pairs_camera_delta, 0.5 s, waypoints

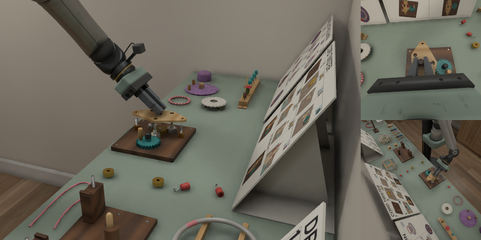R -56 -32 1011, 70 71 7, -31 39 -87, 14. Camera 1260, 0 -91 -42

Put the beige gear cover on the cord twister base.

position x=-2 y=+8 z=+5 rotation rx=-0.1 ry=+2.4 rz=+0.9 grip=-6
